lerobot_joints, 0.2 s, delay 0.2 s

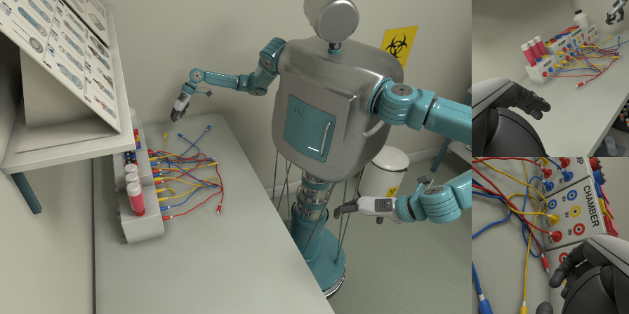R joints -23 32 54 101 64 -69 -64, 278 -615 109, 12 -32 -94, 94 34 0, 11, tips 17 29 106, 18 66 107, 6 43 74. L joints 85 103 -96 122 133 -53 -48, 290 323 252, -18 -33 -93, -64 76 -15, 96, tips 15 12 123, 21 -106 124, 4 -106 125. Torso joints 374. Base. Camera 951 562 978, -51 -58 -64, -75 66 0
{"right_j1.pos": -23.1, "right_j2.pos": 32.4, "right_j3.pos": 53.5, "right_j4.pos": 101.1, "right_j5.pos": 63.8, "right_j6.pos": -68.7, "right_j7.pos": -63.6, "right_grip.pos": 12, "right_thumb_x.pos": 17.4, "right_thumb_y.pos": 28.6, "right_thumb_z.pos": 106.1, "right_index_x.pos": 17.8, "right_index_y.pos": 65.9, "right_index_z.pos": 107.4, "right_middle_x.pos": 6.4, "right_middle_y.pos": 43.4, "right_middle_z.pos": 74.1, "left_j1.pos": 85.3, "left_j2.pos": 103.4, "left_j3.pos": -95.5, "left_j4.pos": 121.8, "left_j5.pos": 133.2, "left_j6.pos": -53.1, "left_j7.pos": -47.7, "left_grip.pos": 100, "left_thumb_x.pos": 15.2, "left_thumb_y.pos": 12.0, "left_thumb_z.pos": 123.1, "left_index_x.pos": 21.2, "left_index_y.pos": -105.7, "left_index_z.pos": 124.2, "left_middle_x.pos": 4.1, "left_middle_y.pos": -106.2, "left_middle_z.pos": 125.3, "t1.pos": 373.7, "forward.pos": 0.0, "left.pos": 0.0, "turn_left.pos": 0.0}

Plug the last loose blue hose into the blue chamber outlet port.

{"right_j1.pos": -23.0, "right_j2.pos": 32.5, "right_j3.pos": 53.6, "right_j4.pos": 100.4, "right_j5.pos": 64.1, "right_j6.pos": -68.5, "right_j7.pos": -64.0, "right_grip.pos": 12, "right_thumb_x.pos": 17.4, "right_thumb_y.pos": 28.5, "right_thumb_z.pos": 106.1, "right_index_x.pos": 17.9, "right_index_y.pos": 65.7, "right_index_z.pos": 107.4, "right_middle_x.pos": 6.4, "right_middle_y.pos": 43.5, "right_middle_z.pos": 74.3, "left_j1.pos": 85.3, "left_j2.pos": 103.5, "left_j3.pos": -95.3, "left_j4.pos": 122.4, "left_j5.pos": 132.8, "left_j6.pos": -52.8, "left_j7.pos": -47.0, "left_grip.pos": 100, "left_thumb_x.pos": 15.2, "left_thumb_y.pos": 12.0, "left_thumb_z.pos": 123.1, "left_index_x.pos": 21.2, "left_index_y.pos": -105.7, "left_index_z.pos": 124.2, "left_middle_x.pos": 4.1, "left_middle_y.pos": -106.2, "left_middle_z.pos": 125.3, "t1.pos": 373.7, "forward.pos": 27.9, "left.pos": 67.3, "turn_left.pos": 0.2}
